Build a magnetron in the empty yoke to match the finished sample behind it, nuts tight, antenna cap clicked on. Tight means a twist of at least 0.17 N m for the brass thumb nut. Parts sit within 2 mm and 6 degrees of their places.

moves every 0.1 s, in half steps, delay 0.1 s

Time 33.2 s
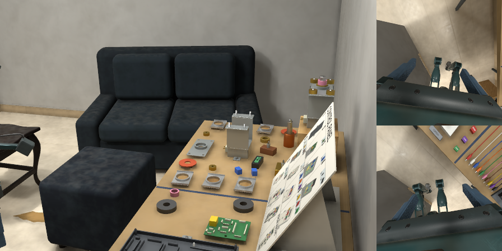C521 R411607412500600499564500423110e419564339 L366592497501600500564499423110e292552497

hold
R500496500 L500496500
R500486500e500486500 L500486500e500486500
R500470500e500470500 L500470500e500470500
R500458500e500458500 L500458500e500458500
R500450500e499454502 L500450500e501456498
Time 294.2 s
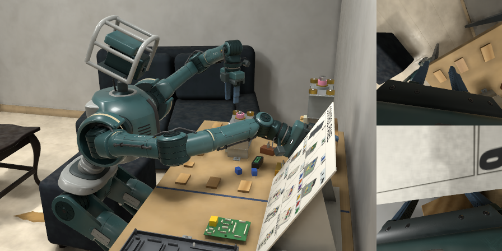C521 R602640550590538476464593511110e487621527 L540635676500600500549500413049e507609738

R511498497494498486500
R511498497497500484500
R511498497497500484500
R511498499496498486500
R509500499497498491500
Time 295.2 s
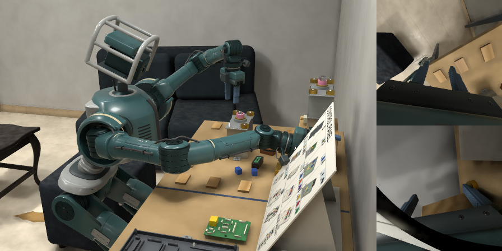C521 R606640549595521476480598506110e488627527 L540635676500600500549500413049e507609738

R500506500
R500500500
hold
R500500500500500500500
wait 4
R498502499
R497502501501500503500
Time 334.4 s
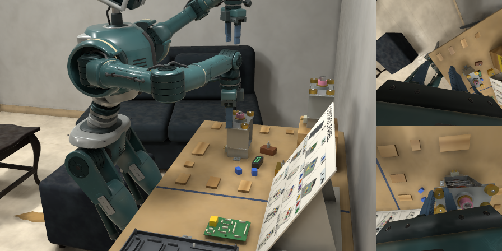C521 R529627583500600499534501594024e485573523 L540575676500600500549500413049e507550738

R500500500502622501500
R500500500502622501500
R500500500502622501500e497494497
R500500500500622500500
R500500500500606500510
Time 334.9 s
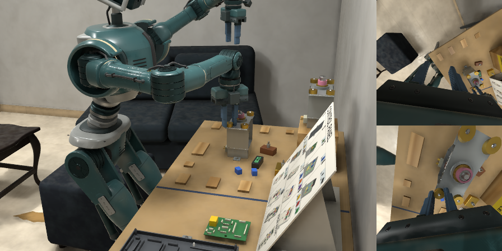C521 R529627583500600500600500510024e485573523 L540576676500600500549500413049e507550737

R500500500500524500500
R500500500500440500500
R500500500500396500500
R500500500500386500500
R500500500498386499500
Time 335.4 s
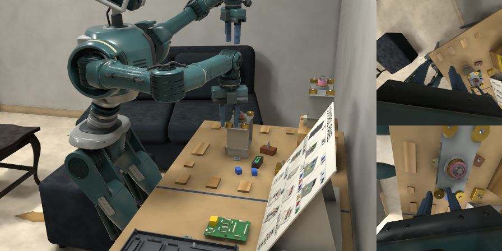C521 R529627583500600500598500519034e485573523 L540575676500600500549500413049e507550737

R500500500499386497500
R499500502500386500500e500494500
R500500500500386500500
R500500500500386500500
R500502500500386500500
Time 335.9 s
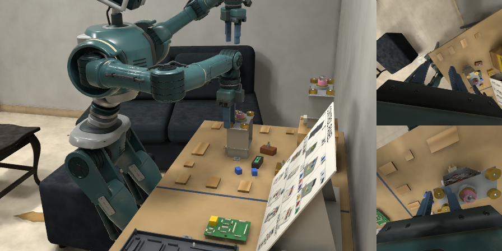C521 R529627583500600500522500598034e485573523 L540575676500600500549500413049e507550738

R500500500501386498500
R500500500501388498500
R500500500498388499500
R500500500498388499500
R500500500500386500500
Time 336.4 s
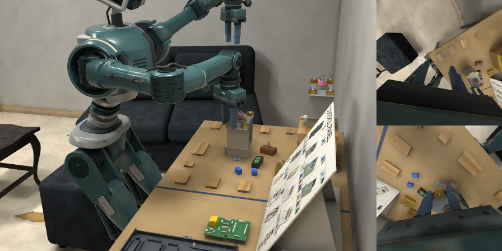C521 R529627583500600500434500575034e485574523 L540575676500600500549500413049e507550737

R501500498500386500500
R501500498500386500500e501494503
R500500500500388500500
R500500500501386498500
R500500500501388498500
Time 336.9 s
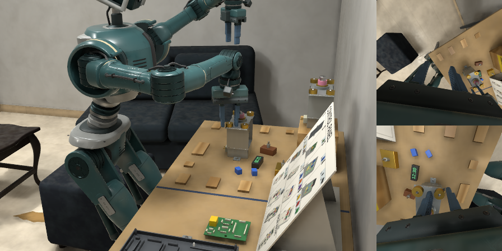C521 R529627583500600500404500471034e485574523 L540575676500600500549500413049e507550737

R500500500498388499500
R500500500498386499500
R500500500500386500500
R500500500500394500500
R500500500498434499500
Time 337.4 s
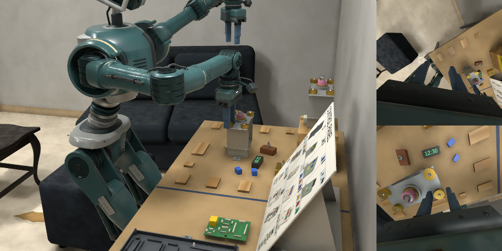C521 R529627583500600500476500403034e485575523 L540575676500600500549500413049e507550737

R500500500498474499500
hold
hold
R500500500502546501467
R499500502502594501500e500496500
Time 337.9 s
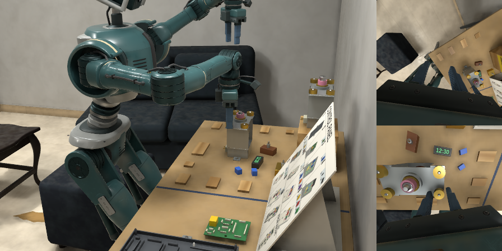C521 R529627583500600500493500400034e485575523 L540575676500600500549500413049e507550737

R500500500500612500500
R500500500500612500500
R500500500500614500500
R500500500502614501500
R500500500502614501500e498496499
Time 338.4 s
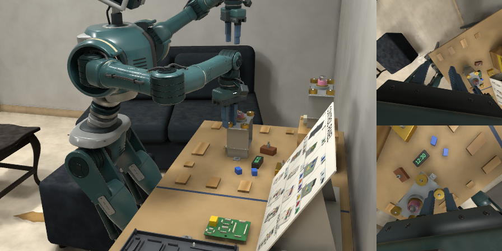C521 R529627583500600500416500445024e485574523 L540575676500600500549500413049e507549738

R500500500502612501500
R500500500500614500500
R500500500500614500500
R500500500502614501500
R500500500502614501500
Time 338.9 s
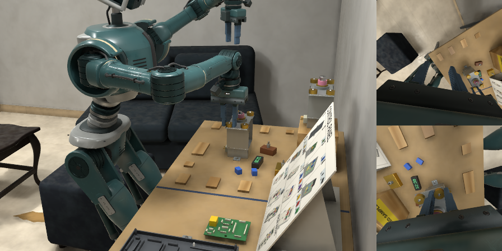C521 R529627583500600500411500545024e485574523 L540575676500600500549500413049e507550738

R500500500502614501500e501494503
R500500500502614501500
R500500500502614501500
R500500500502614501500
R500498500502612501500
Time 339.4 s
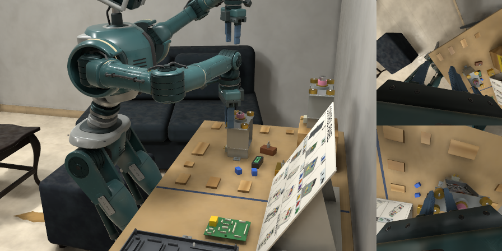C521 R529627583500600499504501600024e485573523 L540575676500600500549500413049e507550738

R500498500502614501500
R500498500502614501500
R500500500502610501500e501494503
R500500500500584500500
R500500500500470500500
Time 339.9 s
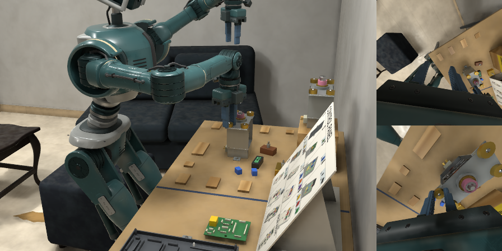C521 R529627583500600500581500558023e485573523 L540575676500600500549500413049e507550737

hold
hold
hold
hold
R500500500500498500513
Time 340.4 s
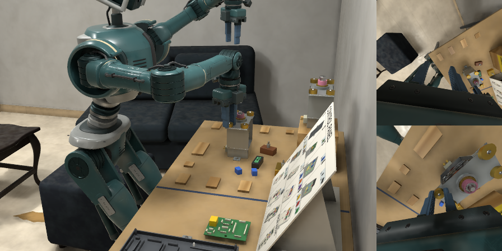C521 R529627583500600500574500567023e485573523 L540575676500600500549500413049e507550737

hold
hold
hold
R500494500
R500476500
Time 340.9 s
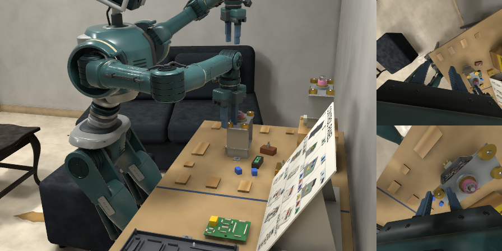C521 R529627583500600500573500568036e485573523 L540575676500600500549500413049e507550737

R499464497500494500500
R494468492500480500500
R488476484500462500503
R484480472500438500500
R480482464498418499500
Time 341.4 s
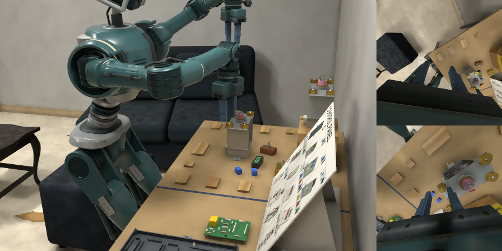C521 R527619580500600500552500586039e483570520 L540575676500600500549500413049e507550737

R478486462498410499500
R476488463500408500500
R477488461500408500500
R477490461500406500503
R477490461500406500500
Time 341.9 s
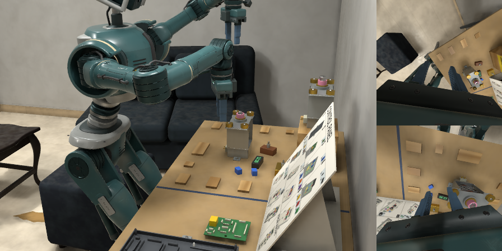C521 R521616570500600500470500595041e474571512 L540575676500600500549500413049e507550737

R477490461500406500500
R477492461500406500500
R477492461500406500503
R477492461498406499500e463498478
R477490461498406499500e459496477
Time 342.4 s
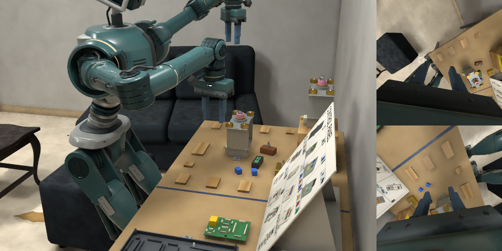C521 R515613559500600501408500539045e464572506 L540575676500600500549500413049e507550737

R477490461498408499500e460500479
R477492461500408500500e460502481
R477492461500406500500
R477492461500406500504
R477492461498406499500
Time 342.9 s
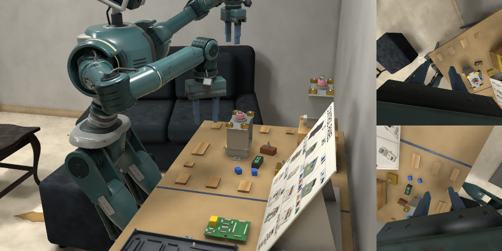C521 R508611549500600501410501457049e453572501 L540575676500600500549500413049e507550738

R477494461498406499500
R478494462498410499500
R481494467497422501500
R486494477499442502500
R490496486500464500500
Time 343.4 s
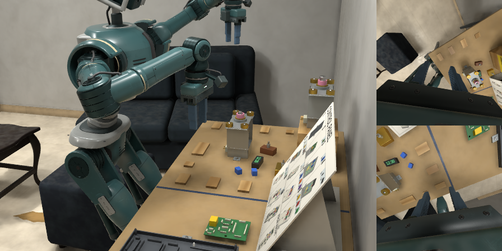C521 R503609540500600500462500407049e444573498 L540575676500600500549500413049e507550738

R496498492500484500500
R499500497
hold
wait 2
B498498504
B496494509
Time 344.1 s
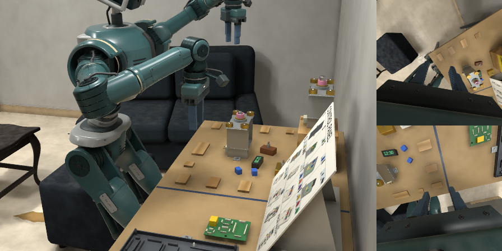C521 R502609539500600500469500405049e444573498 L540575676500600500549500413049e506550738

B494490514
B492487519
B489484525
B487480529
B486477533
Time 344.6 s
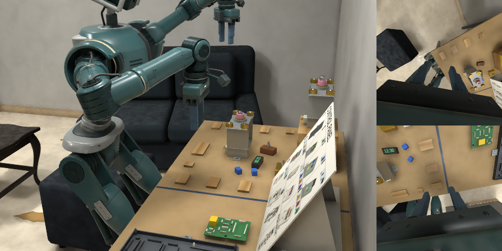C521 R503609540500600500476500403049e447573493 L531575679500600500555500417049e491550737

B485475538
B483472542
B481470545
B479467549
B479465552
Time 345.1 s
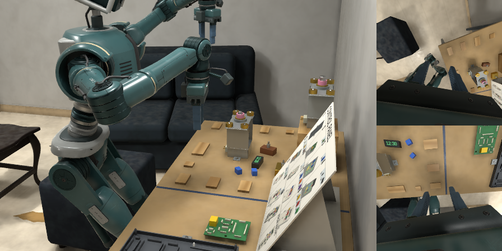C521 R504609540500600500491500400049e457573485 L510575681500600500567500426049e461550733

B478463554
B477462556
B476461558
B476460560
B476459561
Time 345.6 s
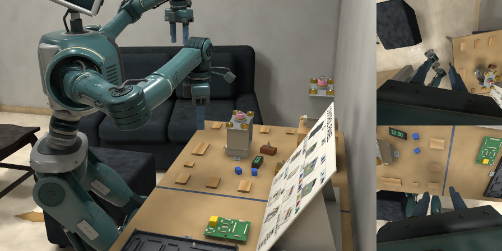C521 R505609540500600500512500401049e471573477 L482575680500600500581500441049e423550720

B475458561
B475459560
B475459561
B476460560
B477461558
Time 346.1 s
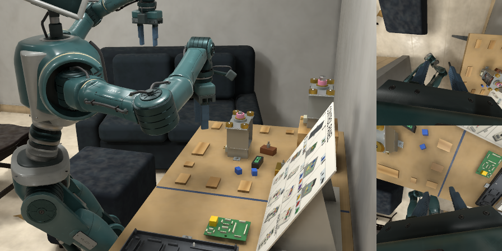C521 R506609540500600500534500406049e487573471 L452575672500600500592500461049e385550697

B478462555
B478464553
B479466551
B480468547
B482470544
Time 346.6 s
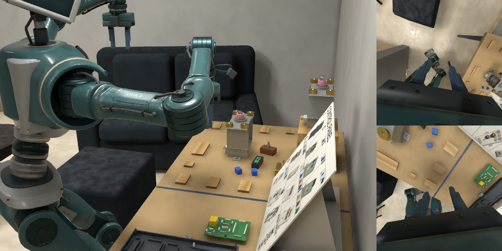C521 R508609541500600500552500414049e502573469 L428575659500600500598500480049e359550672

B483473540
B485476536
B487479532
B489482527
B490486522
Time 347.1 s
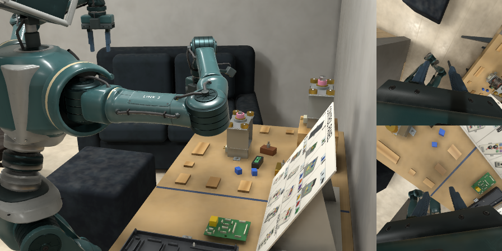C521 R508609542500600500562500422049e511573470 L415575649500600500600500493049e346550655

B492489517
B495492512
B498496506
hold
hold
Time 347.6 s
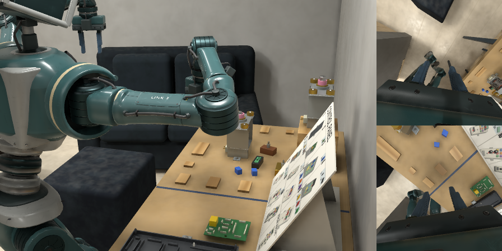C521 R509609542500600500567500425049e515573470 L409575643500600500600500499049e340550646

hold
hold
R502484494500506500500
R506468487500518500500
R513462471502542501500
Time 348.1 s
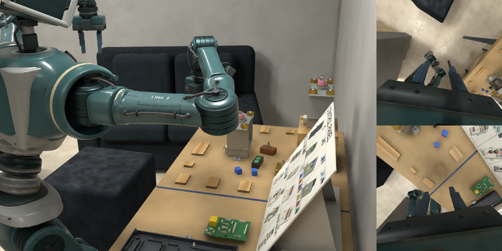C521 R509608542500600500565500424049e515573470 L409575644500600500600500499049e340550646

R521470454504564501500
R527482441504580501500
R529490436504588501500
R529496434504592501500
R529498434503592503500
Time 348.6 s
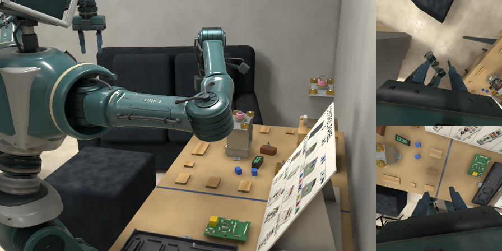C521 R515601528500600503503503400049e508572454 L409575644500600500600500499049e340550646

R530498436503590503500
R530498436505590504500
R529498434505592504500
R529498434505592506500
R531498434505592506500
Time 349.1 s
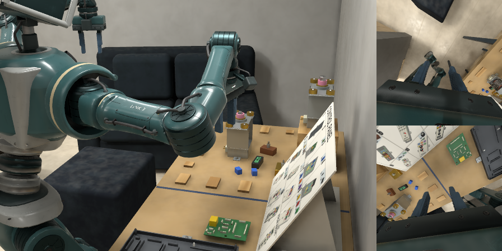C521 R523601510501600507427506432049e497573440 L409575644500600500600500499049e340550646

R531498434505592506500
R529498434506592508500e463506465
R529498434506590508500e466508468
R529498434506590508500e470508474
R529498436506590508500
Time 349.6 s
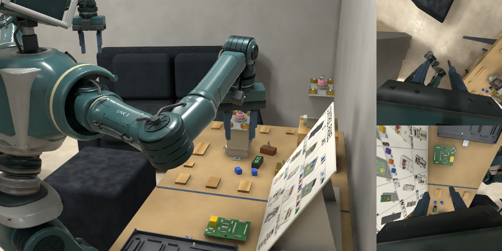C521 R531600493502599511401501510049e487574431 L409575644500600500600500499049e340550646

R529500434507590511500
R531498434507590511500
R531498434507590511500
R529498434507590513500
R529498436507590513500e487504489
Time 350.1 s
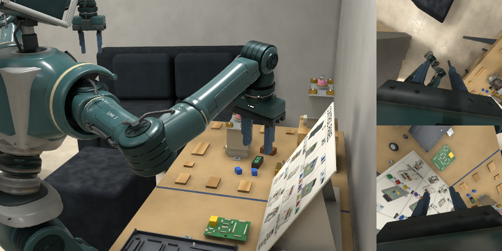C521 R538600477503599514435491575049e481574427 L409575644500600500600500499049e340550646

R529498436507590513500e489506495
R529498436508590513500e489492495
R529500436508590515500e489484496
R528498438505588516500
R527498441505582516500
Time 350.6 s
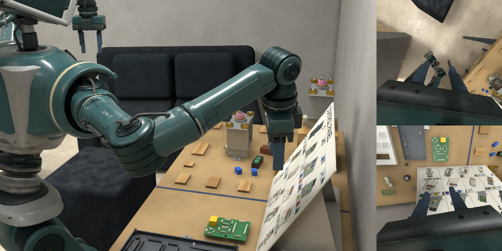C521 R546599458504598518522481596049e478572425 L409576644500600500600500499049e340550646

R524498449504574514500
R521500454505564510500
R515500465506548508500
R510500474505534506500
R507500485501522503500
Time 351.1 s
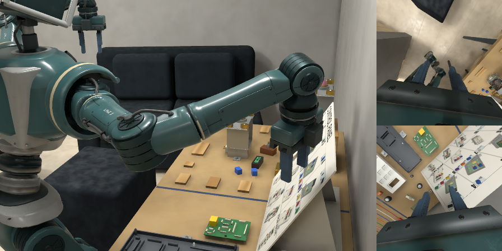C521 R552599446505598521573482566049e479571426 L409575644500600500600500499049e340550646

R505498491499512502500
R501498496500506500500
hold
hold
hold
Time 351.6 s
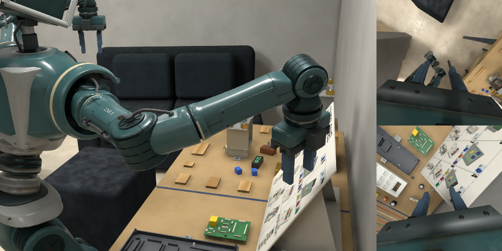C521 R552599444506598521579483559049e479570426 L409575644500600500600500499049e340550646

hold
R497504491503512503500e501506498
R493508481506526506500
R487512467510546509500
R483518455512564514500
R485530449515574517500
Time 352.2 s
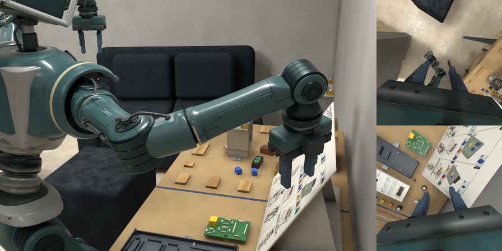C521 R550601439506597524592485537049e475571424 L409575644500600500600500499049e340549646

R490544451517574518500e474510488
R504562461514558515500e489514495
R517576478509538511500e506514502
R528590492504526508500e517514505
R534598498503518505497e526514510
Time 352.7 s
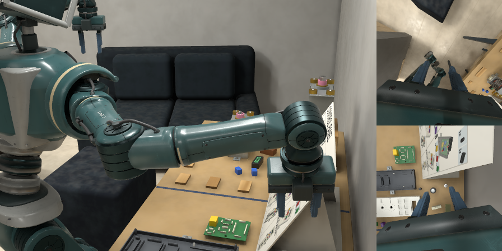C521 R551616430508594532599497485049e474574423 L409575644500600500600500499049e340550646

R534598500503514503500e531514516 Le500500500
R528594498501512503500e534512517
R519584500e529512515
R511574499500504500500e519512512
R504556499
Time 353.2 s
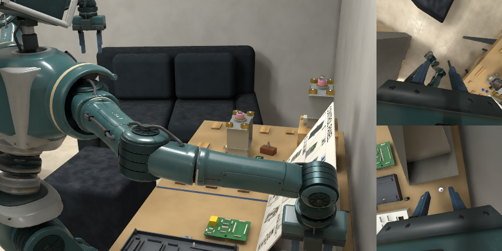C521 R558641430509594533597500475046e481578428 L409575644500600500600500499049e340550646

R501542498
R500524500
hold
hold
hold
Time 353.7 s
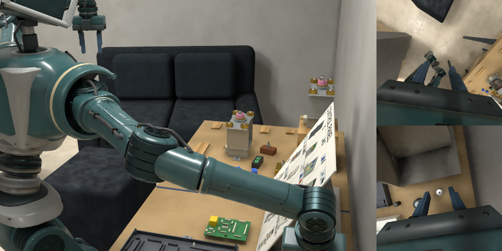C521 R558649430509594533596500474046e483578428 L409575644500600500600500499049e340550646

hold
R499518504
R500536506500500500487
R501542504
R501536503
R500520500
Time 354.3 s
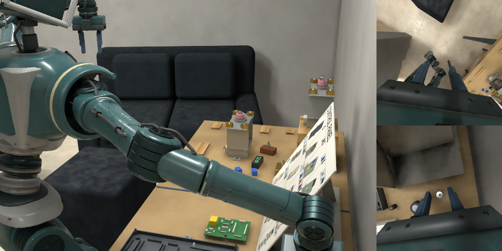C521 R558655430509594533596500474036e484579429 L409575644500600500600500499049e340550646

R500506500
hold
R500500500500500500468
hold
hold
